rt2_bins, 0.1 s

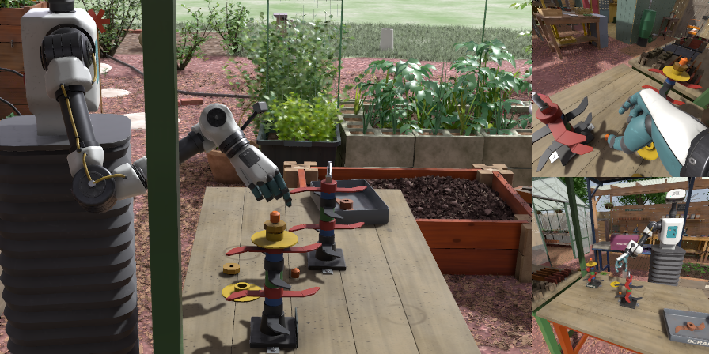R 483 -430 195, 48 15 -87, 31 -95 1, 29, tips 15 16 125, 15 78 125, 6 43 74, -10 40 66, -21 39 59. Base. Camera 194 -2081 788, 15 94 -31, 99 -15 1

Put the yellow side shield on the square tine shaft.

0 116 122 115 129 128 122 178 128 128 128 128 128 128 128 128 128 128 128 128 128 128 128 128 128 128
